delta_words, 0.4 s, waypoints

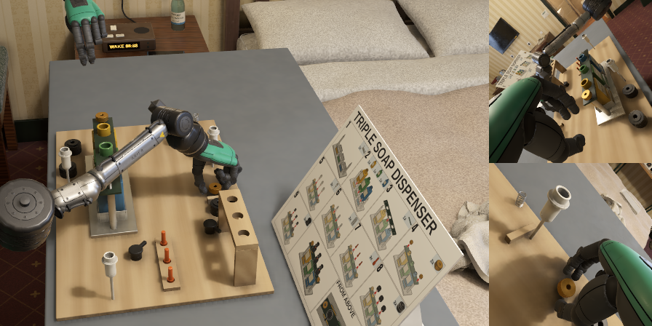R -27 874 1191, 0 100 0, 84 0 54, 36, tips 15 22 124, 23 73 125, 6 72 125, -10 40 66, -21 39 60. L -323 699 1416, 18 95 -24, -35 30 89, 28, tips 15 -25 124, 24 -68 125, 7 -68 125, -10 -40 66, -21 -39 60. Base. Camera 902, 2 56 82, 100 -4 0

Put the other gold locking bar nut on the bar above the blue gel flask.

R down 3 tipaway 0 close 3t500501500i500496500m500497500r500500501l500500500 L right 0 close 1t500500500i500500500m500500500r500500500l500500500
